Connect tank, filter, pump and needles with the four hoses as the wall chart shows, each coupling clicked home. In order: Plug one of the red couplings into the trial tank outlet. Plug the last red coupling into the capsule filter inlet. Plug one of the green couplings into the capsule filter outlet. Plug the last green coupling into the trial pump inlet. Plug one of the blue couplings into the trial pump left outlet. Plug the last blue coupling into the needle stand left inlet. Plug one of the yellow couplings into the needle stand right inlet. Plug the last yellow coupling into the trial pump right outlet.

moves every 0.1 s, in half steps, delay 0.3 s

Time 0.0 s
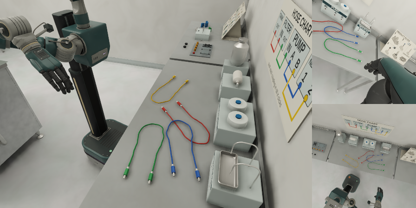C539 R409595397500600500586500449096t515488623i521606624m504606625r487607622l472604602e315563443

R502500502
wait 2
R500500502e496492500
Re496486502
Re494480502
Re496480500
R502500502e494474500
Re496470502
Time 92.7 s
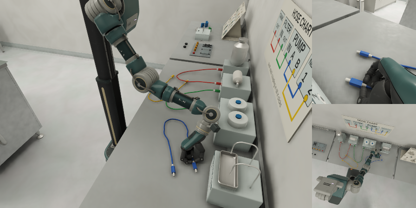C539 R539671359517585450401514491004t517533607i519558606m506544568r490540560l479540554e488611429

Ri498509502m500500505r500500503
Ri499508503m500500503r500500504
Rm500501503r499500504l500500502
R492506505i499507503r499501505
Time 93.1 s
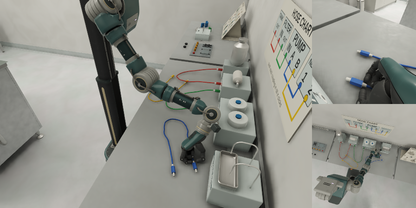C539 R539671359517585450401514490009t517529607i518563606m506543571r490540563l478540557e488611429

Ri498506503r499502504
Rt501500500r500502503l501500501
R494508504t501505500i500498502r500501500l501499501
Ri500497502r500500498
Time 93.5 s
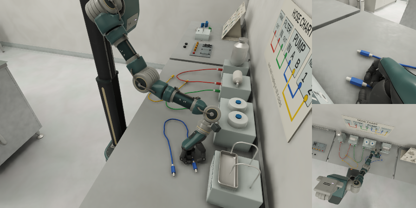C539 R539670359517585450401514490011t517529607i518566606m506544574r490540567l478540559e488611429

Ri500496501
Ri500496501
Ri500496501
Rt499501500i500496501
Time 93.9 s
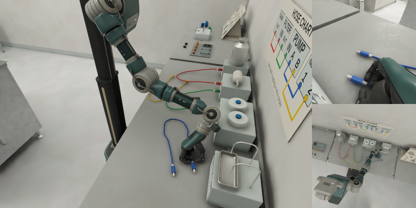C539 R539671359516585450401514491006t518533607i518563607m506544574r490540567l479539560e488611429

Rt500502500i501496501
Rt500503500i501496501
Rt500501498i500499499
Rt501506496i501495497m500500498r501500497l500501498
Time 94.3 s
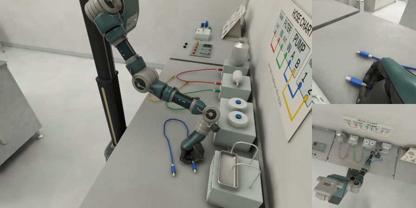C539 R538671359516585450401514491002t517534607i518558607m507544574r490540566l479539560e488611429

Rt501511493i501491494m500500497l501500497
Rt502513493i502488494m500500497l501500497
Rm500500497r500500497l501501497
Rm500500497r500500497l501500497
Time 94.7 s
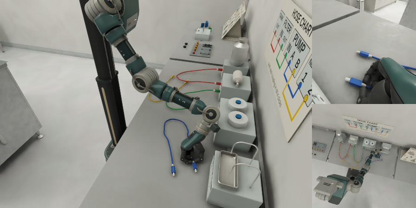C539 R539671359517585450401514490002t517534606i519557607m507544573r490540565l479539559e488611429

Rm500500497r500500497l500500498
Rm500500497r500500497l500500498
hold
R500504504t502518489i503485490m500500497r500501497l500501498
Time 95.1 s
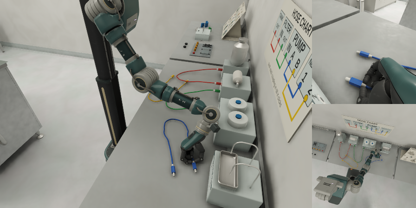C539 R539671359516585450401514491002t517534607i519557607m507544568r490540561l479539554e488611429

R500498504t502519489i503484490m500500497l500501498
R498488504t502519488m500500497
R498476504i503483490m500501498r499501498l500501499
R498468506498498498500t503516490i502487492m500501498l500501499
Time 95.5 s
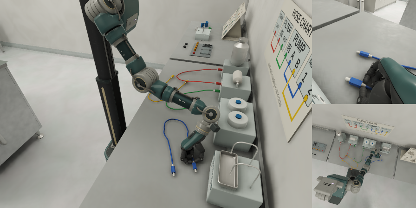C539 R539671359517585450401514491001t517534607i519557607m507544565r490541558l479540552e488611429

R499470510494492496500t503511494i501491495m500501498
R499474518492484497500t503510495i501492496r500501499l500501499
R502478526488476497500r500502499
R504480536486470497500
